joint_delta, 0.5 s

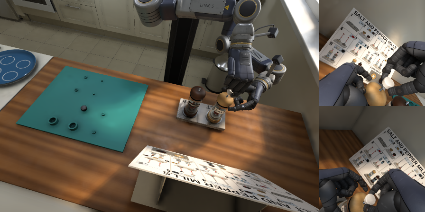R joints -25 77 -71 60 32 -82 60, 504 232 1049, 8 -4 -100, 94 32 6, 8, tips 14 31 124, 15 63 126, 7 45 63, -10 43 56, -22 42 51. L joints 58 11 -24 88 82 -73 3, 502 240 1004, 25 -95 -21, -97 -25 0, 51, tips 15 -2 124, 15 -92 125, 6 -43 74, -10 -40 66, -21 -39 59. Torso joints 652. Base. Camera 928 48 1463, -57 -8 -82, -24 97 7

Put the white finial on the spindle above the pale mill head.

R587474526556607626275492t503517494i503482494m500500500r500500500l500499500 L500500500499500500499499t500500500i500500500m500500500r500500500l501500500 B500500500
